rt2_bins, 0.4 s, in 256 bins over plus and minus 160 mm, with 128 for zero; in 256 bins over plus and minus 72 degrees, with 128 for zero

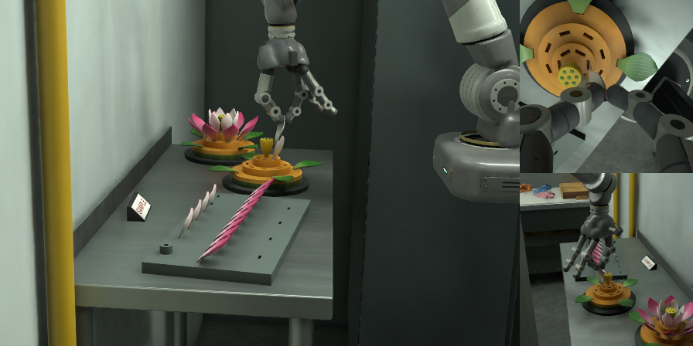R 486 -218 164, -6 -2 -100, -90 -43 6, 0, tips 0 -14 176, 30 109 169, 0 10 178, -30 111 168. Base. Camera 497 1747 527, 2 -97 -25, -100 -3 2

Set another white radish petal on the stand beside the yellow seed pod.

0 130 129 118 128 128 128 255 128 128 128 128 128 128 128 128 128 128 128 128 128 128 128
